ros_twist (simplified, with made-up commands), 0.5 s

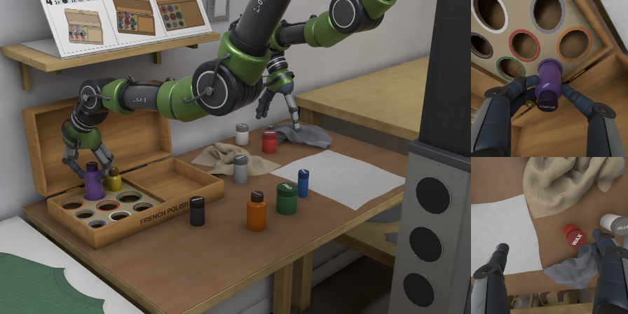R 600 -220 945, 0 0 -100, 100 0 0, 126, tips 0 -75 146, 12 74 147, -12 74 147. L 651 354 918, 14 -21 -97, 76 65 -3, 33, tips 0 25 145, 12 -24 146, -12 -26 147. Base. Camera -589 949 1527, 70 -60 -39, -64 -77 1

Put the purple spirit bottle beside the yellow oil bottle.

right_twist: {linear: {x: 0.000, y: 0.000, z: 0.000}, angular: {x: 0.00, y: 0.00, z: 0.00}}
right_gripper: {position: 0.126}
right_thumb: {thumb_x: 0.000, thumb_y: 0.000, thumb_z: 0.000}
right_index: {index_x: 0.000, index_y: 0.000, index_z: 0.000}
right_middle: {middle_x: 0.000, middle_y: 0.000, middle_z: 0.000}
left_twist: {linear: {x: 0.001, y: 0.001, z: -0.044}, angular: {x: 0.00, y: 0.00, z: 0.00}}
left_gripper: {position: 0.018}
left_thumb: {thumb_x: 0.000, thumb_y: 0.000, thumb_z: 0.000}
left_index: {index_x: 0.000, index_y: 0.000, index_z: 0.000}
left_middle: {middle_x: 0.000, middle_y: 0.003, middle_z: -0.001}
cmd_vel: {linear: {x: 0.000, y: 0.000}, angular: {z: 0.000}}
